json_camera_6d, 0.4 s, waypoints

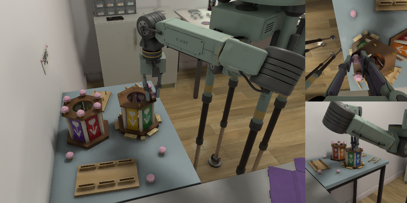R -1 -31 821, 1 80 60, -99 9 -11, 23. Base. Camera 617, -1 -81 -59
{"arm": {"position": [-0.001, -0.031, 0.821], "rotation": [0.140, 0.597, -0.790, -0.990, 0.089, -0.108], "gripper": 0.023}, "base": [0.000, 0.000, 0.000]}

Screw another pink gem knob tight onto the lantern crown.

{"arm": {"position": [-0.001, -0.031, 0.821], "rotation": [0.140, 0.596, -0.791, -0.990, 0.088, -0.109], "gripper": 0.000}, "base": [0.000, 0.000, 0.000]}
